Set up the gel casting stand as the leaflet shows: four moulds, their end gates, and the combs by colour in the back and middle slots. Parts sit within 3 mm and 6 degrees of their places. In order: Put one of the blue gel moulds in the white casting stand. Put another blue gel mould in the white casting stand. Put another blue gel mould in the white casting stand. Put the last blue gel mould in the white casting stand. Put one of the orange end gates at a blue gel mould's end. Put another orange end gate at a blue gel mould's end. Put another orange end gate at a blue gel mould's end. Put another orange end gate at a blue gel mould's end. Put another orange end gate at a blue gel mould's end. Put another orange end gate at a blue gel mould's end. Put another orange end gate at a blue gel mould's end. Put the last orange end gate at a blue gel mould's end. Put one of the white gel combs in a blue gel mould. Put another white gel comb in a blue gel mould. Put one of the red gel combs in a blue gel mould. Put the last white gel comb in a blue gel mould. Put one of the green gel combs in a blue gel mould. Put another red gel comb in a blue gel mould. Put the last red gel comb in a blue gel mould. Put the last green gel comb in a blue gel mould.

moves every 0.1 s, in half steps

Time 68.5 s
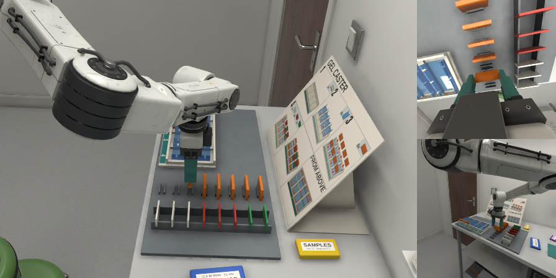C534 R495659441500600500501500400055e464570371

R491456558496500501500
R485468589
R481484607496500501500
R474494609496500499500
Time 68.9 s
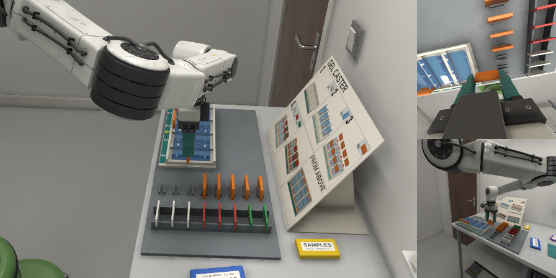C534 R492651457500600497501497400055e476568382

R470500610e572530597
R465500611498500500500e565534601
R462502608498500501500e559532608
R460506601496500501500e552528610
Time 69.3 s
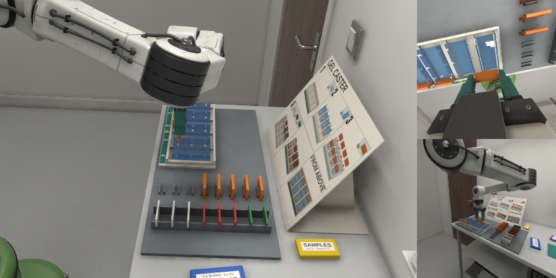C534 R485651480500600494501494400055e490574403

R465514580e536526594
R473520557e520526561
R487516528
R496506509
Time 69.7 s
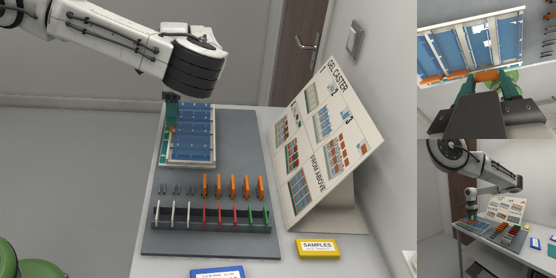C534 R479654493500600493501493400055e495579417

hold
hold
hold
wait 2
R500518500
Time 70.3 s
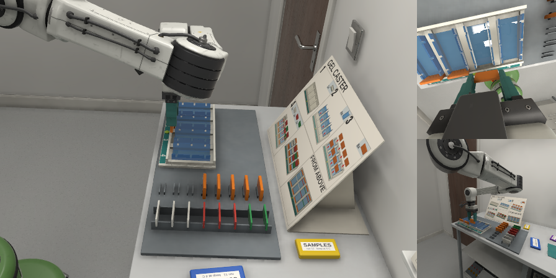C534 R479654493500600493501493400055e495579417

R500536500500498502500
R502532500
R502518500
R502514500
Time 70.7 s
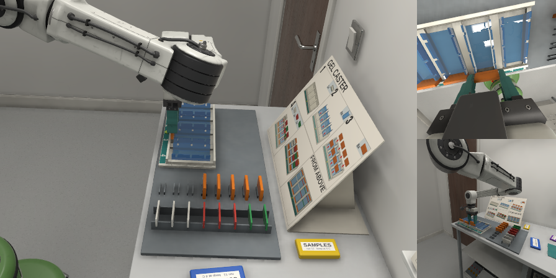C534 R480660493499600493502493400055e495582418

R500520502498500500500
R499516504
R499508506
R500504502506500500500
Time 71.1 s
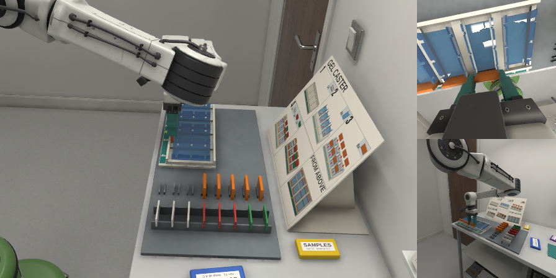C534 R480663493499600492502492400055e495583420

R500506500512500501500
R499506498512500501500
R499504498508500500500
R499502498504500499500
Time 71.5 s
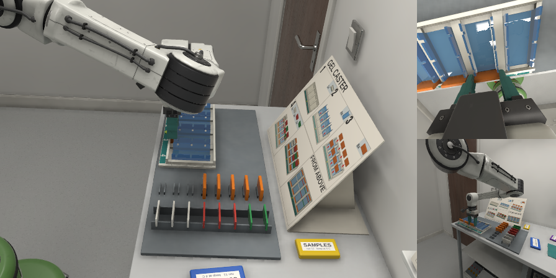C534 R479664493499600499502499400055e493585414

hold
hold
R500500500500500500510
R500500500500500500509
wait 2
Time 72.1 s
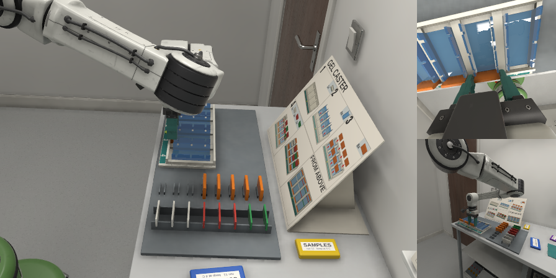C534 R479664493499600500502500400062e492585414

hold
hold
hold
hold
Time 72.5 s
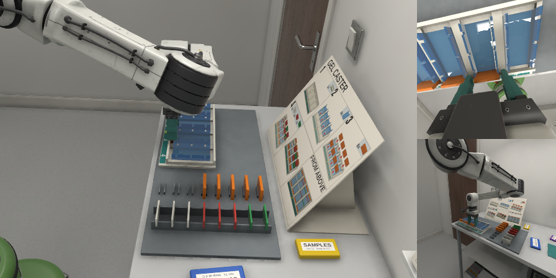C534 R479665493499600500502500400064e492585414

R500474500
R501454496500500500506e502482486
R510458478e495478472
R520482454
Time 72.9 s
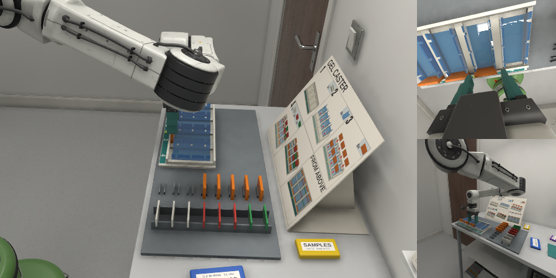C534 R480658491499600500502500400064e492582411

R533494426
R540498407
R545498398
R545500398e446474414
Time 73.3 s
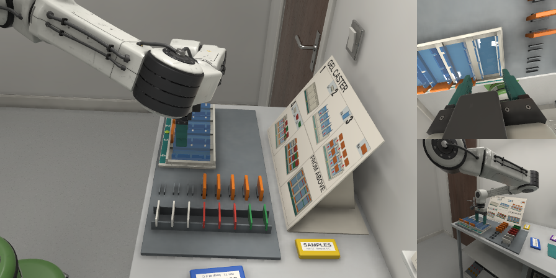C534 R487657476499600500502500400070e485575395

R545500398500502498500e440478419
R547500398e442478429
R547502398
R543508404
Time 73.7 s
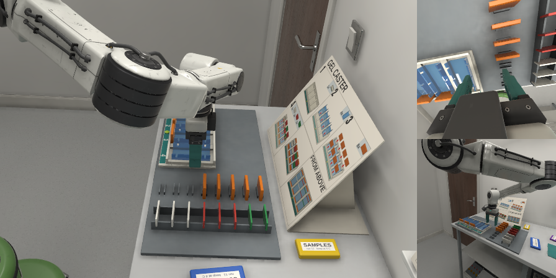C534 R498658453500600500501500400070e473571379

R534520422
R521530450
R510524478
R504508493
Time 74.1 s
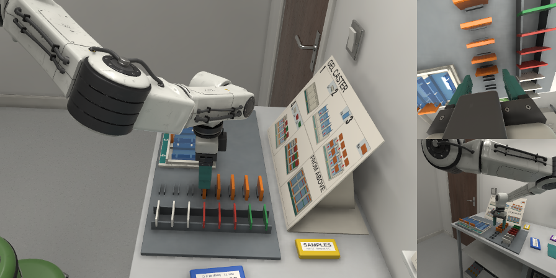C534 R504662441500600500501500400070e468571374

hold
hold
hold
R500512500
R500526500
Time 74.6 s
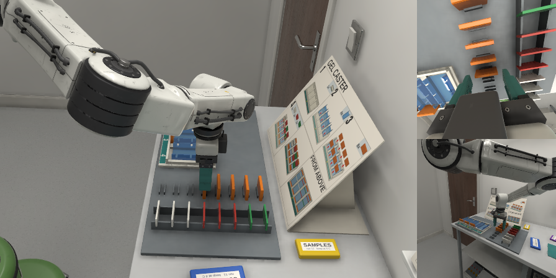C534 R504664441500600500501500400070e468571374

R500528500
R500520500
hold
hold
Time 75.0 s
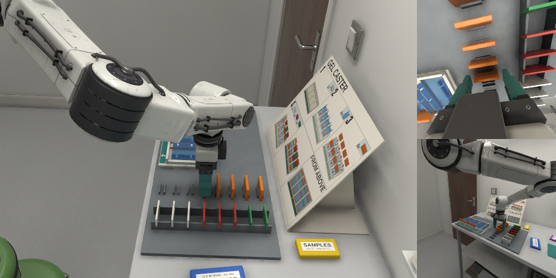C534 R504668441500600500501500400070e468574375

hold
R500500500500500500479
hold
hold
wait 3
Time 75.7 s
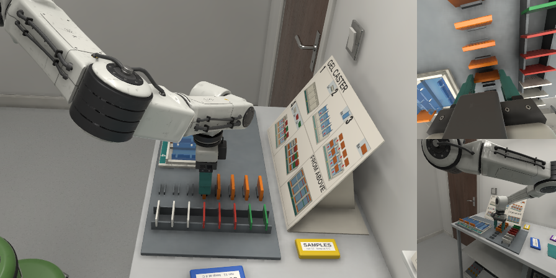C534 R504668441500600500501500400055e468574375

hold
hold
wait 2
R500466500e497484495
R500434502e496466491
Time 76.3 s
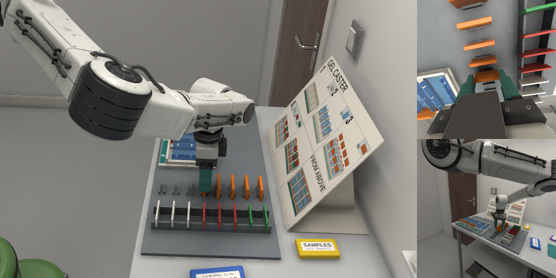C534 R504663441500600500501500400055e468573375

R494426507498500500500
R485440517496500501500
R468456543494500500500
R449468570
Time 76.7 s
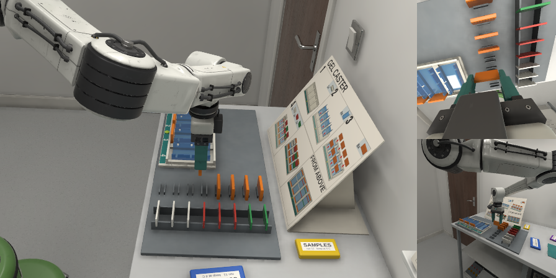C534 R499652447500600497501497400055e470565375

R439484586496500501500
R436494589496498501500
R435502591496498501500e560528571
R437506585496500501500e557532576
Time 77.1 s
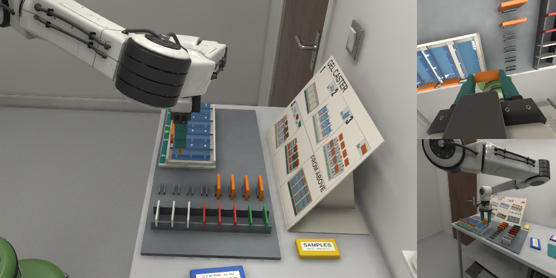C534 R487651463500600494502494400055e482567388

R450514568e543534567
R465520549e528532553
R481516524e512520526
R494506509e502512509
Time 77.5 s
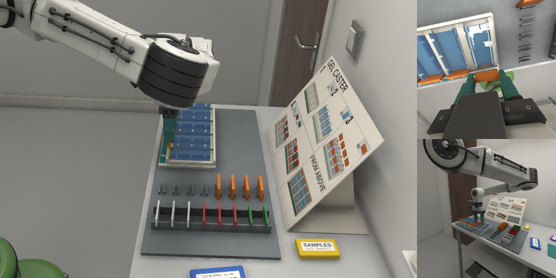C534 R479654474500600493501493400055e488573399

Re500500502
hold
hold
hold
hold
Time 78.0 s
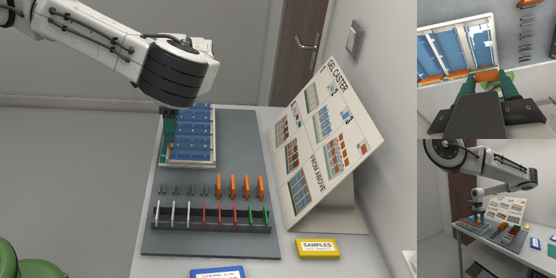C534 R479654474500600493501493400055e488573399

R500518500
R500536500
R502532500500500502500
R504518501
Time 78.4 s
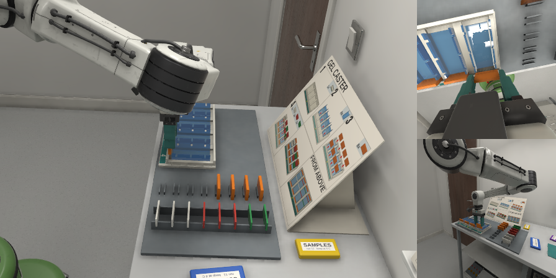C534 R480660474499600493501493400055e488576399

R502516500498500500500
R500520502
R499514504498500500500
R499508506
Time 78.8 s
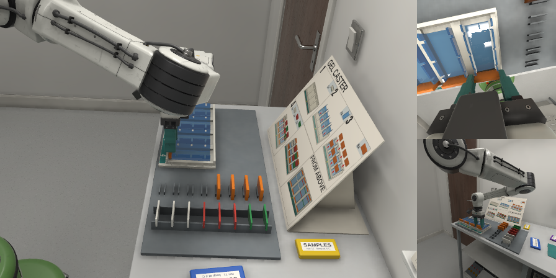C534 R480663474499600492501492400055e488578401

R498506501506500500500e489512487
R499506498515500500500e475514469
R499506498515500500500
R501504496508500500500
